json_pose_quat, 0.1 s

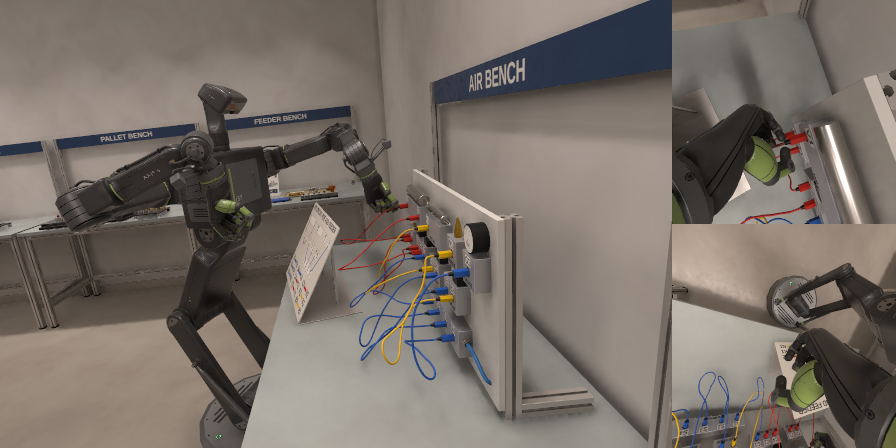R 375 -364 321, 67 28 -69, -73 12 -67, 15, tips 17 26 107, 17 68 108, 6 44 74, -10 40 66, -21 39 60. L 600 92 260, 67 -21 -71, 36 -74 56, 3, tips 17 -33 106, 18 -59 108, 6 -43 74, -10 -40 66, -21 -39 59. Base. Camera 968 -1085 554, -43 87 -25, 90 42 -11
{"right": {"position": [0.375, -0.364, 0.321], "rotation": [0.366, -0.648, 0.651, -0.151], "gripper": 0.015, "thumb": [0.017, 0.026, 0.107], "index": [0.017, 0.068, 0.108], "middle": [0.006, 0.044, 0.074], "ring": [-0.010, 0.040, 0.066], "little": [-0.021, 0.039, 0.060]}, "left": {"position": [0.600, 0.092, 0.260], "rotation": [0.220, 0.880, 0.283, 0.310], "gripper": 0.003, "thumb": [0.017, -0.033, 0.106], "index": [0.018, -0.059, 0.108], "middle": [0.006, -0.043, 0.074], "ring": [-0.010, -0.040, 0.066], "little": [-0.021, -0.039, 0.059]}, "base": [0.000, 0.000, 0.000]}

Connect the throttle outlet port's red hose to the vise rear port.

{"right": {"position": [0.375, -0.363, 0.321], "rotation": [0.367, -0.648, 0.650, -0.152], "middle": [0.006, 0.044, 0.075]}, "left": {"gripper": 0.000, "thumb": [0.017, -0.036, 0.106], "index": [0.018, -0.056, 0.108], "little": [-0.022, -0.039, 0.059]}}
